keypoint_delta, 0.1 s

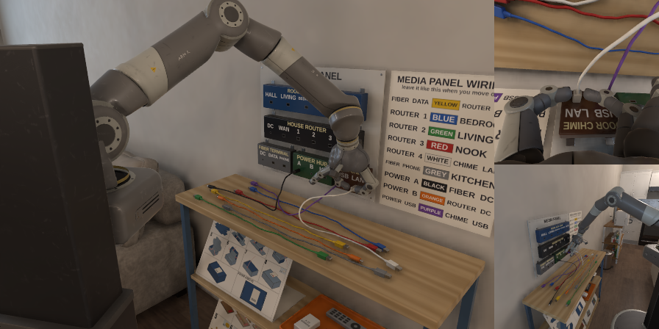R 315 470 1094, 22 93 30, -73 -5 68, 18, tips 0 -20 158, 30 126 155, 0 22 160, -30 122 159. Base. Camera 582, -1 33 95, 100 3 0

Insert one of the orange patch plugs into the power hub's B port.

R492481493497500502503501496t500500500i500499502m500497500r500504497 B500500500
